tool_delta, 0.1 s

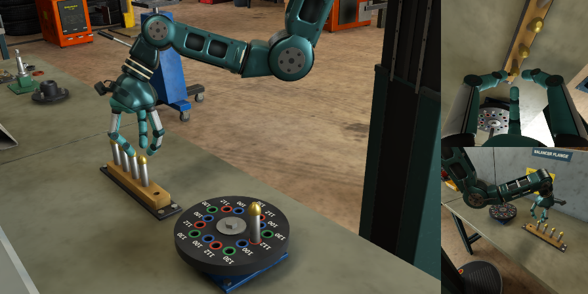R -192 418 876, 1 100 -1, 87 0 50, 31, tips 0 -23 152, 21 12 153, -21 12 153. Base. Camera 547, -2 44 90, 100 5 0

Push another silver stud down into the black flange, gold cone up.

R503500531500501500501i500500500m499500500 B500500500
